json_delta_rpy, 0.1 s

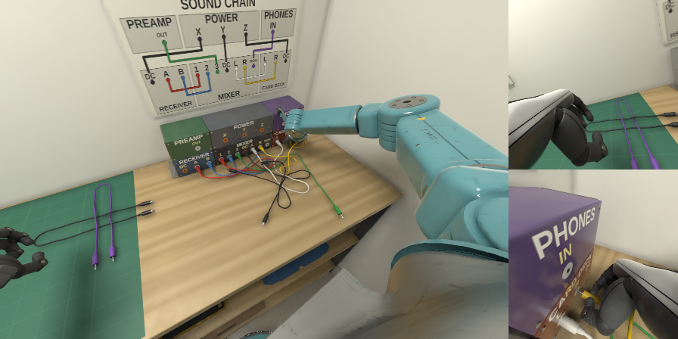R 613 -526 16, 50 10 -86, -11 -98 -17, 1, tips 19 33 108, 19 53 110, 7 46 62. L 525 242 119, 38 -28 -88, -90 -32 -29, 12, tips 17 -28 107, 17 -66 108, 6 -44 74. Base. Head -33 45. Camera 150 -44 509, 59 -39 -71, -55 -84 0

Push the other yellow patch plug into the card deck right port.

{"right": {"position": {"x": 0.5, "y": -0.2, "z": 0.1}, "grip": 0.00}}
